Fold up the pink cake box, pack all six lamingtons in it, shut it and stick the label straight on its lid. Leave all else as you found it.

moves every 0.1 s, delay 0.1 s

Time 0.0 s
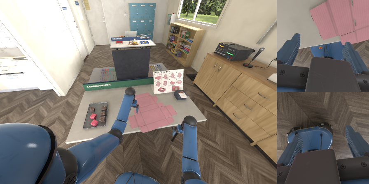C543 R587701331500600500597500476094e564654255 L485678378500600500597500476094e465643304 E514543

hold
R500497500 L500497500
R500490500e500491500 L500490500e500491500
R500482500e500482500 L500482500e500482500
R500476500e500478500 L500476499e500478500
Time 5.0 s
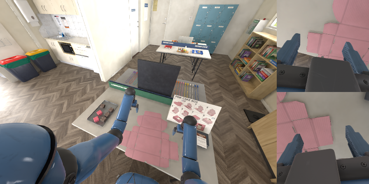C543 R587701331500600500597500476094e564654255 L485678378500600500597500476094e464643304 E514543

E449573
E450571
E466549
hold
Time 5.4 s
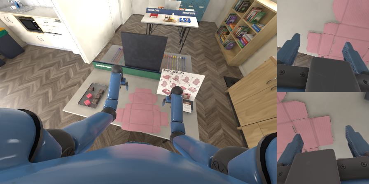C558 R568696348500600500600500494094e558649270 L459673376500600500600500494094e452638300 E503558

hold
hold
hold
hold
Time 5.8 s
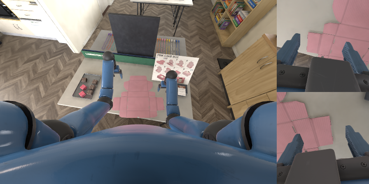C563 R561695353500600500600500500094e556648274 L450672375500600500600500500094e448637298 E500563

hold
R497513503500500500460 L499522494500500500460
R493526507500500500460 L499545488500500500460
R492531508500500500460 L498553485500500500460
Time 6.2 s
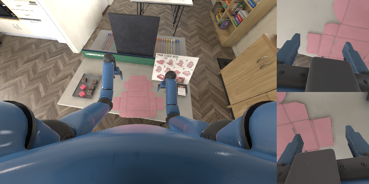C563 R560699354500600500600500500094e556648275 L450678373500600500600500500094e448638297 E500563

R492530508 L498551486
R492530508500499500460 L498551486500499500460
R492529508501499500460 L499551486500499500460
R493527507501500500460 L499551486501500500460
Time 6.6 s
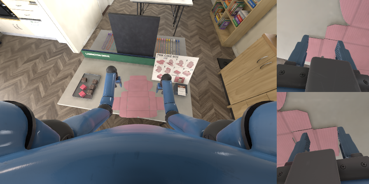C563 R557711358500600499600500500062e555647278 L450699368500600499600500500060e448643288 E500563

R494525506500500500460 L499549486501500500460
R495520506500500500466 L498540489500500500469
R496515504 L499530491
R498508502 L500516495
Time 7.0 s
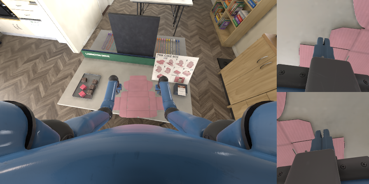C563 R554723361500600499600500500000e554645283 L449722361500600499600500500000e447645284 E500563

L500505498
hold
hold
hold
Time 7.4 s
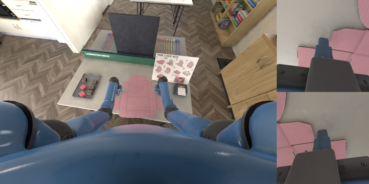C563 R553724361500600500600500500000e554644284 L449724361500600500600500500000e447645284 E500563

hold
R498510500 L502509500
R496519500 L504518499
R497517500 L503517499
R499511500 L501512500
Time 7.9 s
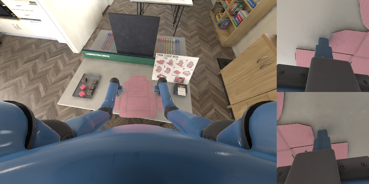C563 R553727361500600499600500500000e554644286 L449727361500600500600500500000e448644285 E500563

R500505499
R500504499 L500504500
hold
hold
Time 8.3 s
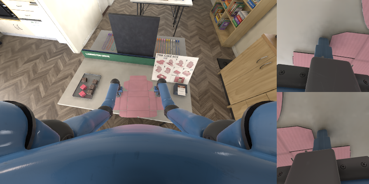C563 R552731362500600500600500500000e554643288 L450731361500600500600500500000e448644287 E500563

R497503499 L501503501
R495502499500500500500 L503502502
R490502499 L506502502
R488501499 L507502501
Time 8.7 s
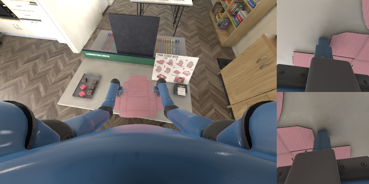C563 R552731362500600500600500500000e553643288 L450731361500600500600500500000e448644287 E500563

R492499499 L505502501
R497495500
R496489500
R494483500
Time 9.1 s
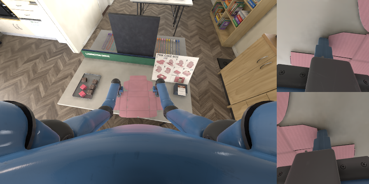C563 R549730361501600500600499500000e553644286 L451730361499600500600501500000e448644286 E500563

R491480501
R486478501
R480479500
R474483500
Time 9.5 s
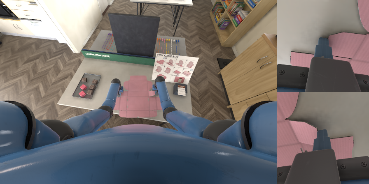C563 R546721361501600500600499500000e552645284 L451731361499600500600501500000e448644287 E500563

R467491500
R463500500
R464505501
R466511500
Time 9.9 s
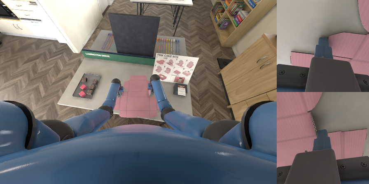C563 R535716361501600500600499500000e548644284 L451731361499600500600501500000e448644287 E500563

R470517500
R476522500
R484522500
R490519501
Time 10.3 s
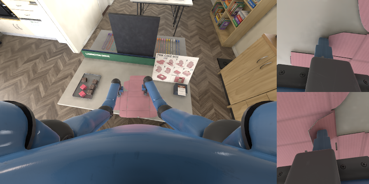C563 R520723361501600500600499500000e542642288 L452731361499600500600501500000e449644287 E500563

R495515501
R499511500
hold
R500509500
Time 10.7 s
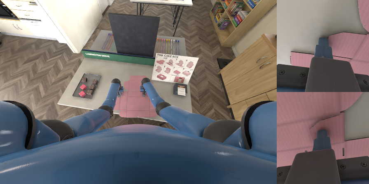C563 R517728362500600500600500500000e540640292 L452731362499600500600501500000e449643288 E500563

hold
hold
L504502500
L506501500
L506499500
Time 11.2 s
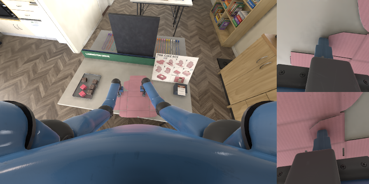C563 R517728362500600500600500500000e540640292 L452731362499600500600501500000e449643288 E500563

L505495500
L506489500
L508484500
L511481501
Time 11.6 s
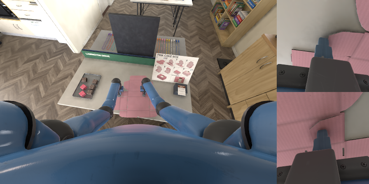C563 R518728362501600500600499500000e540640292 L452729362499600500600501500000e449644286 E500563

L516480501
L522481501
L527484501
L534493501
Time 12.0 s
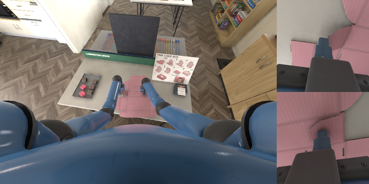C563 R518728362501600500600499500000e540640292 L457718362499600500600501500000e450645284 E500563

L537501502
L536505503
L534512502
L529519501
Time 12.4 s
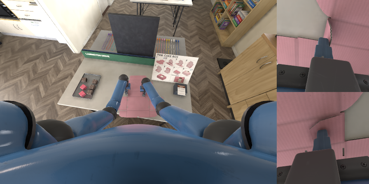C563 R517728362500600500600500500000e540640292 L472716362499600500600501500000e455644286 E500563

L524523502
L517522502
L510519502
L505515502
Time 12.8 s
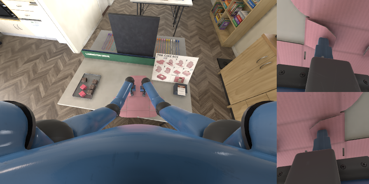C563 R517728362500600500600500500000e540640292 L482724362499600500600501500000e460641290 E500563

L501511501
R500508500 L500509501
R499504499 L499506500
R500489493 L498491494
